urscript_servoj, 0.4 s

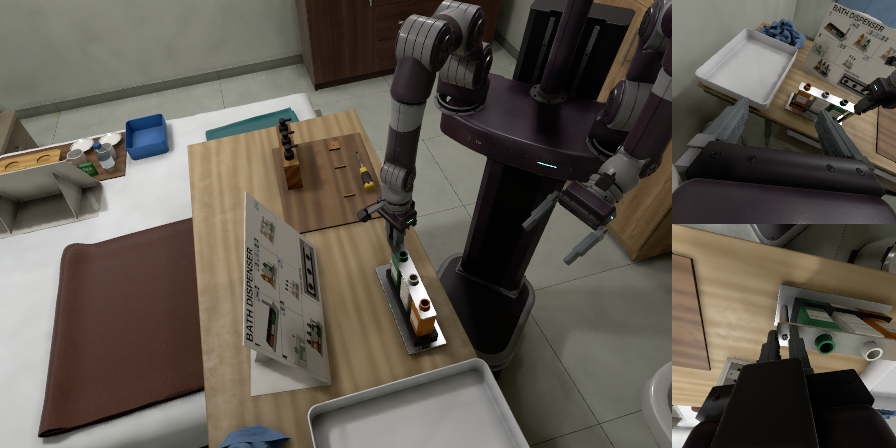R joints 1 36 28 107 1 9 -161, 389 -192 150, 0 0 -100, 37 93 0, 17. L joints 13 -13 56 134 140 55 2, 371 139 324, 75 -37 -55, -44 -90 0, 94. Torso joints 865. Base. Camera 1046 122 1062, -52 -39 -76, -54 84 -7
servoj([0.0135, 0.6295, 0.4834, 1.8664, 0.0238, 0.1656, -2.8021]) # right
rq_move(209) # right
servoj([0.2189, -0.2288, 0.9789, 2.3444, 2.4489, 0.9557, 0.0374]) # left
rq_move(0) # left
set_torso([0.865])
set_base([0.000, 0.000, 0.0000])

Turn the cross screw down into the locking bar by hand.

servoj([0.0149, 0.6337, 0.4800, 1.8665, 0.0356, 0.1638, -2.4428]) # right
rq_move(243) # right
set_base([0.000, 0.000, 0.0001])
